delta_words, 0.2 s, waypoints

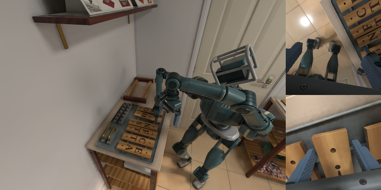R 116 817 746, -1 100 0, -38 0 -93, 68. L 126 495 474, 0 100 0, -49 0 87, 110. Base. Camera 854, -1 60 80, 100 1 0

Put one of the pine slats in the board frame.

R up 1 tipaway 0 close 20 L right 0 B500500500
